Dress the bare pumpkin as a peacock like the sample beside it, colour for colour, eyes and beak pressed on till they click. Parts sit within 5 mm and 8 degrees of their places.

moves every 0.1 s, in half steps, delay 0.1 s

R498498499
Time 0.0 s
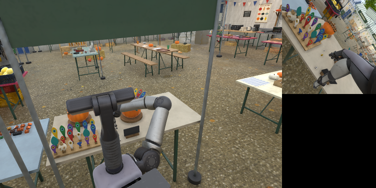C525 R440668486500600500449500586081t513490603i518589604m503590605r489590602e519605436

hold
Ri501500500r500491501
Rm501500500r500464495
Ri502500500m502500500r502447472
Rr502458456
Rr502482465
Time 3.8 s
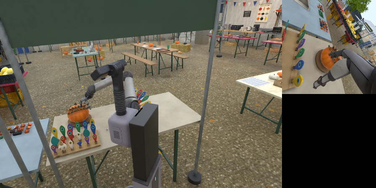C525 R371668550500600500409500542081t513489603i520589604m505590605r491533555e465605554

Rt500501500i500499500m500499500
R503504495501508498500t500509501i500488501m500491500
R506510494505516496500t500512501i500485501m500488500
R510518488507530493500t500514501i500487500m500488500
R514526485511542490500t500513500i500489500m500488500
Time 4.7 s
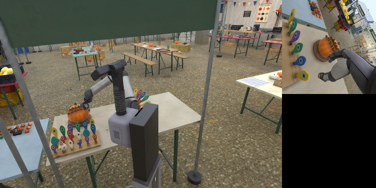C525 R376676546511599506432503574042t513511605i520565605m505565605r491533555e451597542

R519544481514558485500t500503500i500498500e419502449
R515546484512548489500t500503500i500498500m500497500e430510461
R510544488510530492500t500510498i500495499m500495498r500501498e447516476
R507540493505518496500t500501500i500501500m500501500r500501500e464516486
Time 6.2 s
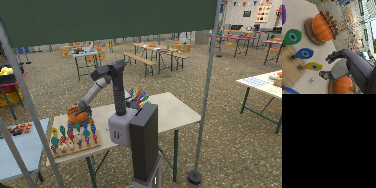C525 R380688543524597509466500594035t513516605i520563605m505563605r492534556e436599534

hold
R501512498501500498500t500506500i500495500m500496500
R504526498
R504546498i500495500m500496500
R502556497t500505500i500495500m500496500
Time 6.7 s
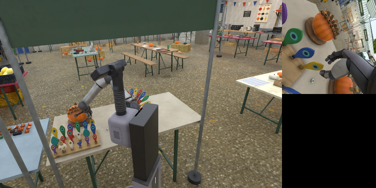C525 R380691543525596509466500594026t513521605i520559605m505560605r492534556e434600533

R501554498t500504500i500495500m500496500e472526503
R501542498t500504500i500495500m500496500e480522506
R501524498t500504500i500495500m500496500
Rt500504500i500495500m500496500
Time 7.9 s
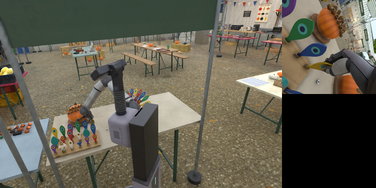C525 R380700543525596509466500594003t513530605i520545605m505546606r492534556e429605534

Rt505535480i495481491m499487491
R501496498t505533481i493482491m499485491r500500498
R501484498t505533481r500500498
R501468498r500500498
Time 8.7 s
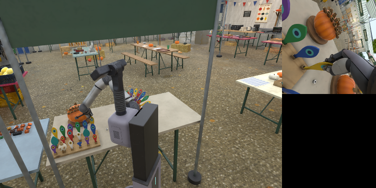C525 R380690544522597511465497594000t512534604i521543605m506546605r492534551e436598533

R485398550539482539500
R481410556545478545500t507533481r500501498
R479424560547476546500
R475436562547476546500e525486494
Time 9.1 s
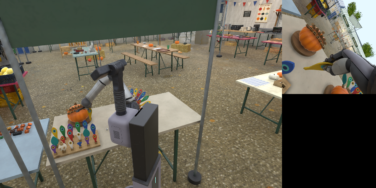C525 R376673554498594534459468586000t512534604i521543606m507547605r492534548e445591530

R471450560543480544500e507502507
R468466558538482538500m497485491r500501499
R465488551530486528500
R465506544520490520500
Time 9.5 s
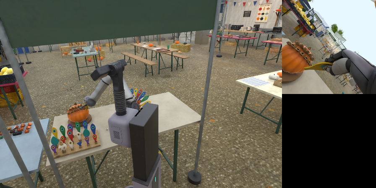C525 R370665565471579554462439569000t512534604i521543606m507547605r492535547e445592532

R471514531511494512500
R478516519
R487512509t508533481i494482491
R492508502502500501500
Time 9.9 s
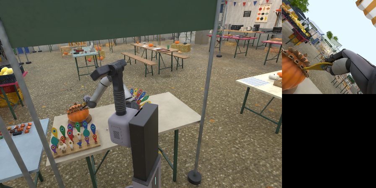C525 R365667571464573558464432563000t512534604i521543606m507547605r491536547e441596534

R496504500
hold
hold
Rt509532481m497484490
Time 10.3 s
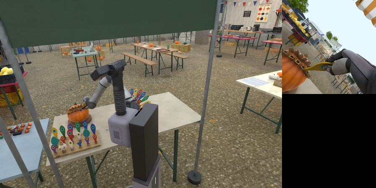C525 R364668572463572558464431563000t512534604i519544606m507546605r491536547e440597534

hold
hold
R499498497498502506500i495480490m500486492
R499500497496506510500
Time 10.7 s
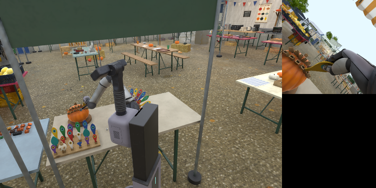C525 R365668572463572558464431563000t514534604i519545606m504545604r491536547e440597534

R500500496493510515500
R500500496492512516500
R500498496492512516500t505533481m501488493
R500498496496510514500
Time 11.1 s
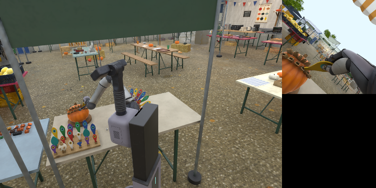C525 R364668571460571558474431568000t515534604i522545606m503545604r492536547e439598535

R500498496496506510500
R500498496498504506500
hold
hold
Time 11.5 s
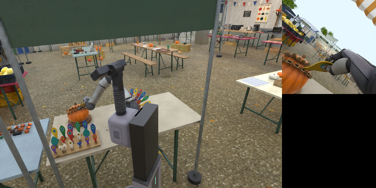C525 R364668571459571558480431570000t514534604i522545606m501545604r491536547e438599536

Rt504533481i493479489
hold
hold
R501500498505496496500
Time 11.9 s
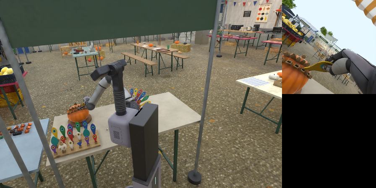C525 R364668571459570558481431570000t514534604i521545606m501545604r491536547e438599536

R502500497508490491500
R502498497513484487500
R502498497514480485500
R503498499513482487500
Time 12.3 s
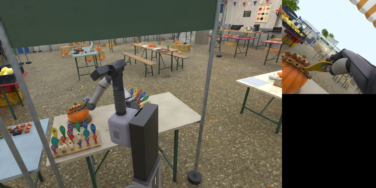C525 R364668571459570559473429565000t514534604i520545606m501545604r491536547e439598535

R503498499511486490500
R501498498507492493500t503532481i494478488m503488493
R501498498505494496500
hold
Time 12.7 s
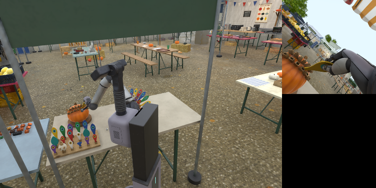C525 R365668571458569559464427559000t513534604i520545606m502545604r491536547e439597535

hold
hold
hold
hold
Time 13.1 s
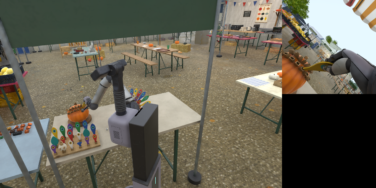C525 R365668571458568560463427557000t512534604i520544606m504546604r491536547e440597535

R498500499499504502500
R496504500498508503500
R493506500496514507500
R490508501496514507500
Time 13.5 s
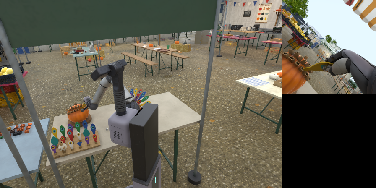C525 R365668572459568560465427559000t512534604i520544606m504546604r491536547e438598535

R490508501
R492510502
R493508503
R493508503
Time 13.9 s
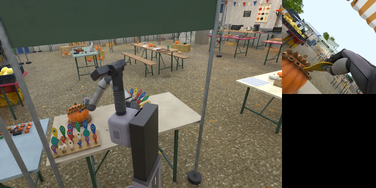C525 R363670572460568561470427562000t512534604i520544606m504546604r491536547e436600535

R492508505
R491508504
R491508504
R493508503
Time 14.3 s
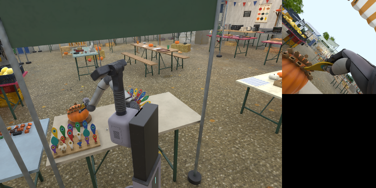C525 R361672573460568561470427562000t512534604i520544606m504546604r491536547e434602535

R493508503
R492508505
R493508503
hold
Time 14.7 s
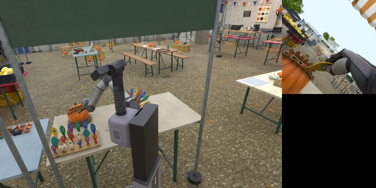C525 R360674574460568561470427562000t512534604i520544606m504546604r491536547e432603536

R499498497
hold
hold
hold
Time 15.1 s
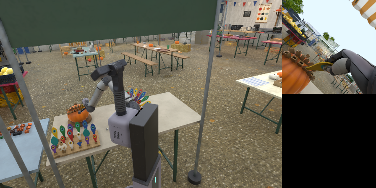C525 R360674574460568561470427562000t512534604i520544606m504546604r491536547e432603536

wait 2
Rt505531483i494480489m500487493
R501500498t502516494i497490496m500494497
Rt500499500i500501500m501500500
Rt500499500i500502500m500502500
Rt500498500i500503500m500503500
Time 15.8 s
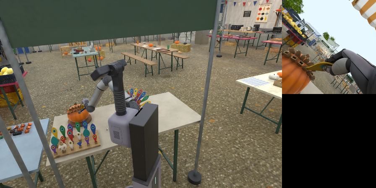C525 R360674574460568561470427562003t512531605i520546606m505547605r491536547e432603536

R499498497t500497500i500503500m499504500
R502496497t500492499i500510499m500508500r500499502
R503494495t501485500i500517500m500515501r500498505
R506492494i500513500m501511501r500498506
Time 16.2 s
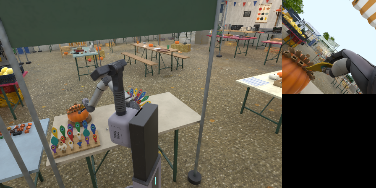C525 R360674574460568561470427562020t512523604i520556606m504557605r492535549e432603536

R511486490m501506500r500499505
R516480486t500497500r500500504
R528464478
R537452467
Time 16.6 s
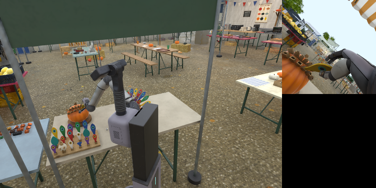C525 R363671573460568561470427562035t512516605i520563606m505563605r492534555e435600535

R538446455496502500500
R530454441490502496500
R510470424482504491500
R489488405475504484500
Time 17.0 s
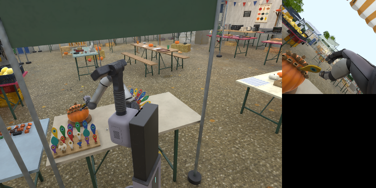C525 R368663565461571559470430565035t512516605i520563606m505563605r492534555e441594532

R466506389465506480500
R451522379458508476500
R442532375455508474500e448520474
R439538376453508473500e439530480
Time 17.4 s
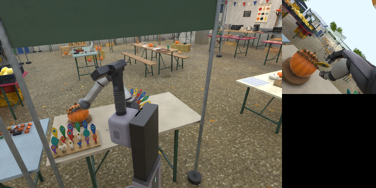C525 R361666543475587541465452581035t512516605i520563606m505563605r492534555e437593525

R439540376452508475500e434540482
R439542379454508476500e430548479
R443548384456508477500
R449556394459506479500
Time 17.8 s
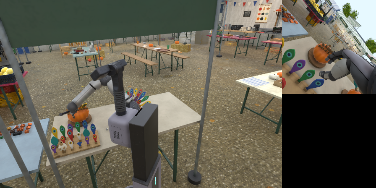C525 R351674522490598516465481592035t512516605i520563606m505563605r492534555e425601521

R460564418469504482500
R471564441479502489500
R484556466487502494500
R494542484e479528499
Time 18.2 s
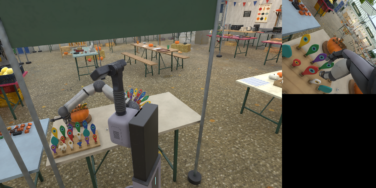C525 R345684510499600502466498594035t512516605i520563606m505563605r492534555e417608518

R499524494
hold
hold
hold
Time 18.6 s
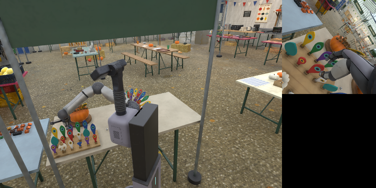C525 R345688509499600500466500594035t512516605i520563606m505563605r492534555e415612517

R503512499t500505500i500494500m500496500
R504526500t500506500i500493500m500495500
R504546500t500506500i500493500m500495500
R503556499t500505500i500493500m500495500
R503554499t500505500i500493500m500495500
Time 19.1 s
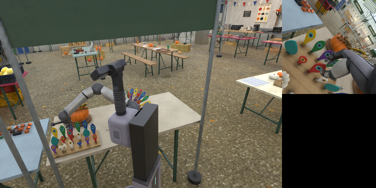C525 R345693509499600500466500594023t513521605i520555606m505558605r492534555e413614517

R501540498t500504500i500493499m500495500
R501522498498500499500t500505500i500493499m500495500
R501510498t500505500i500494500m500495500
Rt500505500i500495500m500495500e498506506
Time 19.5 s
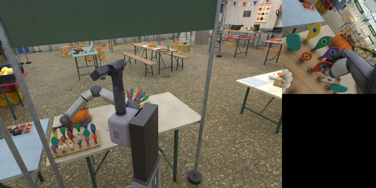C525 R345700509499600500466500594011t513526605i520548605m505552605r492534555e412617516

Rt500505500i499496500m500495500
Ri499498500m500495500
Rt500500499m500495500
Rt501509497i499494498m500497498
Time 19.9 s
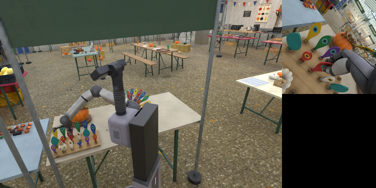C525 R345700509500600499466501594003t513530605i520544606m505546606r492534555e411617517

Rt502522491i497488495m499493495r500500498
Rt504533483i495483492m499488492
Rt505534481i494482491m499486491r500500497
hold
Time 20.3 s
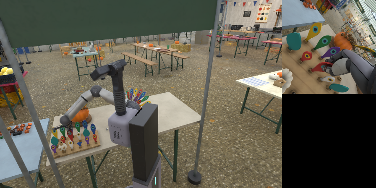C525 R345701509500600499466501594000t512532604i520543606m505545605r492534553e411617517

R501494498r500500498
R501480498r500500498
R501462498r500500498
R503434499502500501500
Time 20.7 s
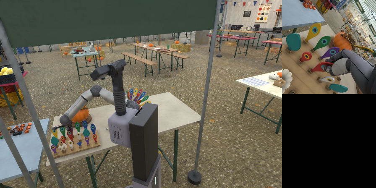C525 R345699509500600499466501594000t512532604i521543606m505545605r492534551e412617517

R503408502r500501498e528458508
R505380510506498502500e539446510
R510364521511498505500e548440509
R518358540522494509500r500501498e558432509
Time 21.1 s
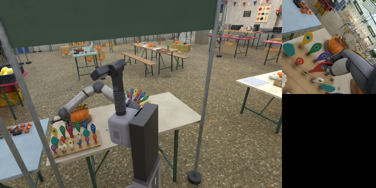C525 R346680511499600503466497594000t512532604i521543606m505545605r492535548e418607518

R525364558534492514500e567430509
R532384584545490522500e574432511
R539412607555488525500e575440512
R540444624563486528500e568454512
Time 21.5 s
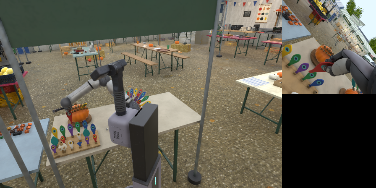C525 R350659525486596526462471588000t512532604i521543606m505545605r492536547e430596520

R535474636563486528500e550472515
R522506634555488525500e519494519
R506532625544490521500e492514523
R494546600529492514500e474530526
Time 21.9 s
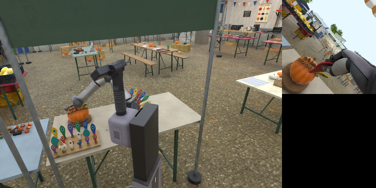C525 R354657549470578554464438569000t512532604i521543606m505545605r492536547e436593524

R486550574519494507500
R486540548
R488530530t507532481i494482490r500501500
R492520516502500501500
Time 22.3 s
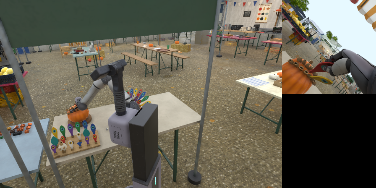C525 R352665561466573559464432563000t512532604i520542606m505545605r492536547e431598527

R495512508
R496506502
R498502499
hold
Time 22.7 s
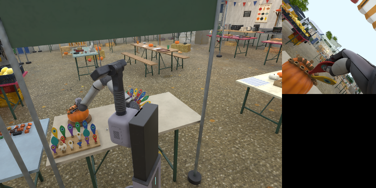C525 R351666562466573560464431563000t513533604i520544606m505545605r492536547e430600528

hold
R501498498
hold
Rt506531483i494480490m498485491
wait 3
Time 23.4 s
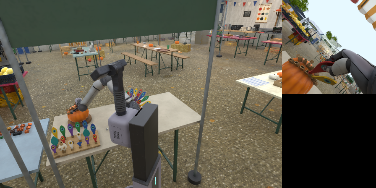C525 R351666562466573560464431563000t513533604i521543606m506545605r492536547e430600528

R498502499501504506500
R496506502502508511500
R493510503504510517500
R495510504503508514500
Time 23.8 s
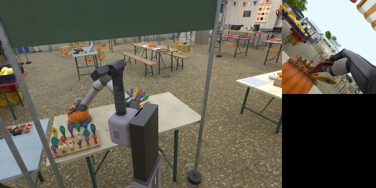C525 R351667563465571561467430563000t513533604i521543606m507545605r492536547e429601528

R495510504
R496508507
R496508507
R496510507
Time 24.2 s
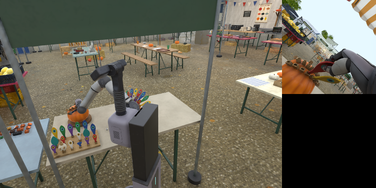C525 R349669564463568563474427564000t513533604i521543606m507545605r492536547e426604528

R497510505
R497508505
R497508505
R496508507
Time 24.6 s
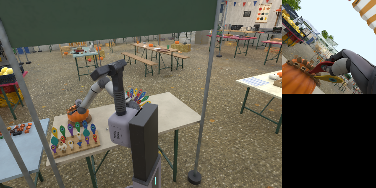C525 R349671565463568563474427564000t513533604i521543606m507545605r492536547e424606528

R496510507
R496508507
R497506505
hold
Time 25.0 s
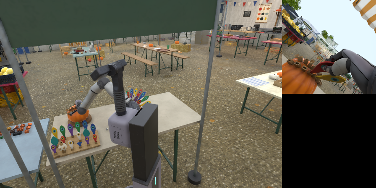C525 R348673567463569563474427564000t513533604i521543606m507545605r492536547e424607529

hold
R500502500
Rt507532482
Rt507531484i494482491
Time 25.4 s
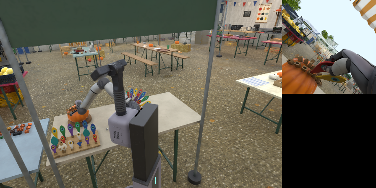C525 R348673567463568563474427564000t513533604i521543606m507545605r492536547e423607529

Rt503516494i497491496m498493496
R499502502t499500500i501500500m500501500
Rt500499500i500501500m501502500
R500500500t500497500i500503500m501502500
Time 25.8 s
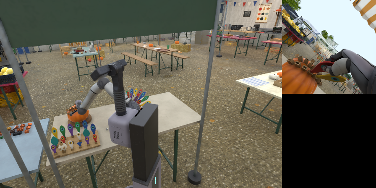C525 R348673567463568563474427564003t513531605i522544606m507547605r492536547e423607529

Rt500497500i500503500m500503500
R500496496t500492499i501513500m500508500r500499502
R502492494t500485500i500515500m500516500r500498505
R503490492t500488500i500514499m499513500r500498505
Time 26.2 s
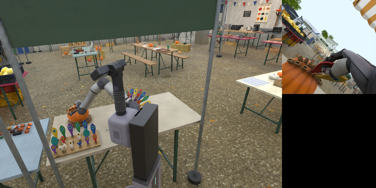C525 R348673567463568563474427564021t513522604i522555606m507556605r492535549e423607529

R506488490t500493500i498508499r500499505
R510482485r500499504
R514468474
R524448458
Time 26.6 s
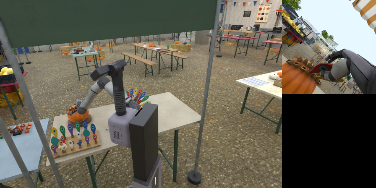C525 R349670565463568563474427564035t513516604i520563605m506563605r492534555e425605528

R531442447494502498500r500500501
R537450438485502493500
R538474439472504485500e548462502
R537500441459506479500e546474517
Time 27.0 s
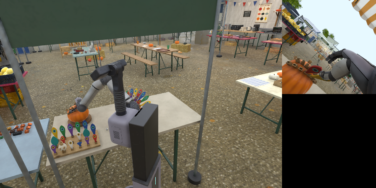C525 R355662555466574558472433569036t513515604i520563605m506563605r492534555e432597525

R537524445447506471500
R535542449439506469500
R534558450436506467500
R533570452436506467500
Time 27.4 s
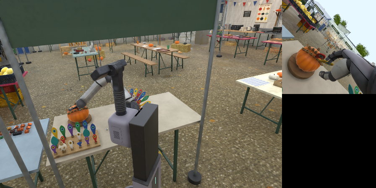C525 R362669545483594530466466588036t513515604i520563605m506563605r492534555e438596531

R528580459445506470500e494536546
R520584468456506477500e484542540
R513576480472504485500e480538528
R507560488
